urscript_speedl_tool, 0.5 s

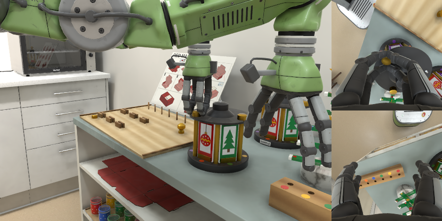R 202 177 467, 0 100 0, -34 0 94, 126, tips 18 -74 147, 18 74 147, -18 74 147, -18 -74 147. L 87 198 771, 0 100 0, 44 0 90, 0, tips 19 3 145, 18 -6 146, -18 -4 146, -18 5 146. Base. Camera 353, 0 25 97, 100 -1 0

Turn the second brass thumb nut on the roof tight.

speedl(in_tool([0.000, 0.000, 0.000, 0.00, 0.00, 0.00]), a=5) # right
rq_move(0) # right
set_thumb([0.000, 0.000, 0.000]) # right
set_index([0.000, 0.000, 0.000]) # right
set_middle([0.000, 0.000, 0.000]) # right
set_ring([0.000, 0.000, 0.000]) # right
speedl(in_tool([-0.001, -0.001, 0.000, 0.00, 0.00, 2.06]), a=5) # left
rq_move(255) # left
set_thumb([0.000, 0.000, 0.000]) # left
set_index([0.000, 0.000, 0.000]) # left
set_middle([0.000, 0.000, 0.000]) # left
set_ring([0.000, 0.000, 0.000]) # left
set_base([0.000, 0.000, 0.000])
